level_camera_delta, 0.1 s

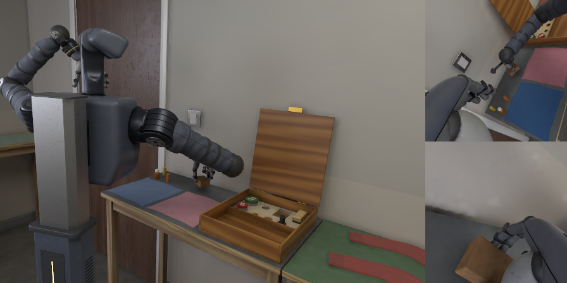R -20 508 1426, 1 100 -3, 89 0 45, 47, tips 15 15 124, 24 77 125, 7 77 126, -10 43 56, -22 42 51. L -502 81 1306, 4 100 -2, -97 3 -26, 96, tips 15 12 123, 21 -106 124, 4 -106 125, -13 -107 122, -28 -104 102. Base. Camera 564, 1 22 98, 100 -6 0

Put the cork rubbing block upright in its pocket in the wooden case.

R507488488500488500485t500512499i500494499m499494499r500500500l501499501 L500500499
